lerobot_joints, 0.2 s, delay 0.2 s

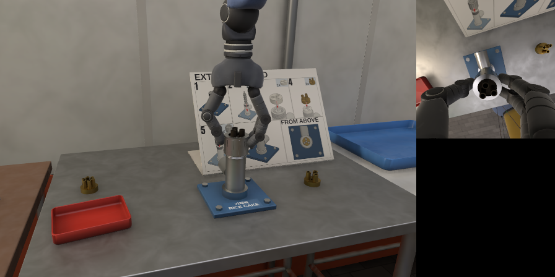R joints 140 10 -147 102 -37 40 -58, 781 -76 157, 0 0 -100, -58 -81 0, 45, tips 0 -33 177, 15 35 178, -15 36 178. Torso joints 519. Camera 208 360 401, 80 -51 -33, -53 -85 1
{"j1.pos": 140.3, "j2.pos": 9.6, "j3.pos": -146.7, "j4.pos": 102.1, "j5.pos": -36.9, "j6.pos": 39.7, "j7.pos": -58.1, "grip.pos": 30, "thumb_x.pos": 0.0, "thumb_y.pos": -32.8, "thumb_z.pos": 176.5, "index_x.pos": 15.2, "index_y.pos": 34.5, "index_z.pos": 177.9, "middle_x.pos": -15.2, "middle_y.pos": 35.6, "middle_z.pos": 177.7, "t1.pos": 519.2}

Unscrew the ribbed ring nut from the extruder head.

{"j1.pos": 140.7, "j2.pos": 9.4, "j3.pos": -146.8, "j4.pos": 102.5, "j5.pos": -36.5, "j6.pos": 39.8, "j7.pos": -102.9, "grip.pos": 20, "thumb_x.pos": 0.0, "thumb_y.pos": -2.5, "thumb_z.pos": 164.7, "index_x.pos": 15.2, "index_y.pos": 10.7, "index_z.pos": 171.2, "middle_x.pos": -15.2, "middle_y.pos": 10.4, "middle_z.pos": 170.8, "t1.pos": 518.3}
